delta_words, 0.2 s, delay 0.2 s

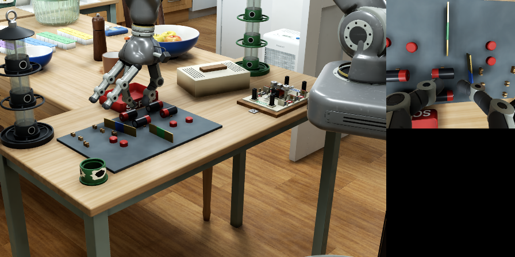R -143 552 1384, -8 99 -8, -74 -12 -66, 21, tips 0 -23 176, 30 125 157, 0 21 178, -30 125 157. Base. Camera 1403, 0 42 91, 100 -1 0

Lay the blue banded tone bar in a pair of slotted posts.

R left 60 down 20 near 21 ccw 12 tipleft 1 close 1t500501500i500500500m500500500r500500501 B500500500
